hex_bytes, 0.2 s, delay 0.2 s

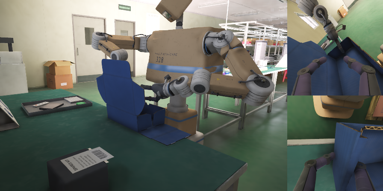R -121 336 1064, -2 95 -31, 67 -22 -71, 4, tips 0 -6 142, 0 14 145. L -2 216 942, -70 30 65, 65 65 40, 44, tips 0 31 146, 0 -30 146. Base. Camera 1159, 0 23 97, 100 -1 0

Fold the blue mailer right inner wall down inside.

800800800800800800FFF80080080080080080080E7669D77CE7D2B3DA43800800800800800800800800800
